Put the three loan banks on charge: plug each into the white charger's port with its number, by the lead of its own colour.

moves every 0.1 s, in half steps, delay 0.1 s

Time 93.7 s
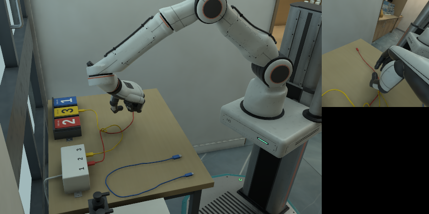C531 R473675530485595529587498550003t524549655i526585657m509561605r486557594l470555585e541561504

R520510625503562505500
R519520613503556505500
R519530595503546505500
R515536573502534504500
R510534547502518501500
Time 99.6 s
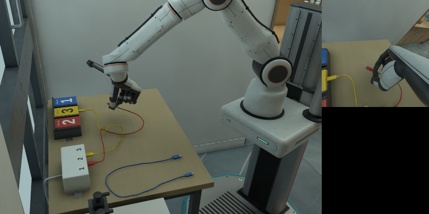C531 R461680536476597497540513591000t524558655i527575657m509563592r486560582l469559574e549552511

R475500450493446502500
R468500452493444505500t504519489i504482488m500501498l500500499
R462504458495446506500
R457508464496450507500
R453514468496458507500i504481488m500500499r500501499
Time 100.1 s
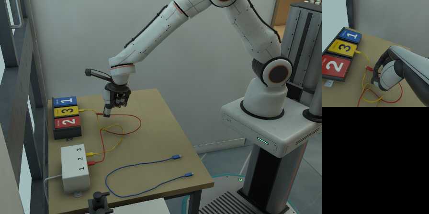C531 R452682522480596480489518598000t524558655i526575657m509564590r486560581l469559573e552549510

R454514477496470507500
R462512486496484507500
R475508495
R487502500
R499500502t503518490i503482489r500501499l500501499
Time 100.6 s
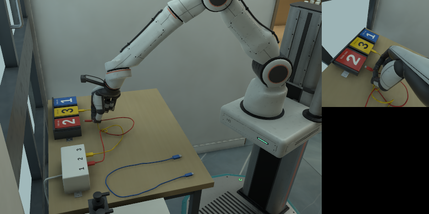C531 R442685517480595475470519593000t524558655i527575657m509564589r486561580l469559573e548552510

Rt503514493i503486492m500501499r500501498
Rt501510495i501490494m500501498l500501498
R502496501t502510495m500500499l501500499
R502496501502500501500l501500500
R500496500510500498500m500499501r499500500
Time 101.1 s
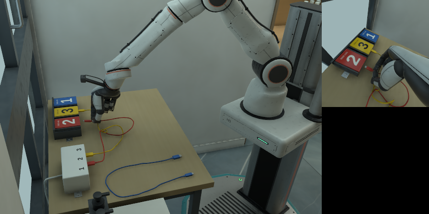C531 R442685517480595475470519594000t524558655i526575658m509565588r486562578l468560571e548553510

R498498499518502494500
R496498499523502491500t502511494i502489494
R496498499527502489500t503513493i503488492l501499501
R494498498522500492500t503515492i503486491
R494498498514500496500t503517491i503484490
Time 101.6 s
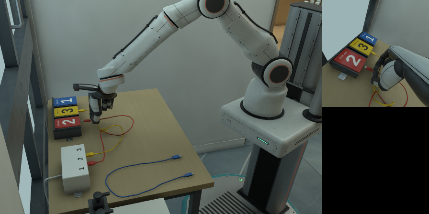C531 R441685518486599493472503596000t525558655i528575658m509564588r485561579l469560572e545557505

Rt502516491i501485490
Rt502511494i502489493m500501499l500501499
Rt502510494i502490494m500501500
hold
R503498500m500500501l501499501
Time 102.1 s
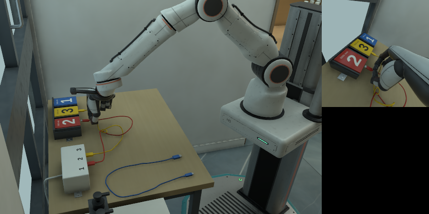C531 R440685518487599497472500596000t525558655i528574657m509565588r485561579l468560571e543559504

hold
hold
R502500501502500491500
R502500501504500485500
R500500500504500485500t502511494
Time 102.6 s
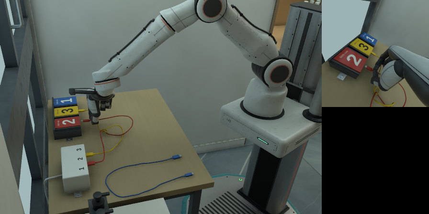C531 R441685518491600498472500596000t524558655i527574657m509565589r485561579l468559572e542560504

R500500500503500490500t501510495
hold
hold
hold
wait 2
R502498501
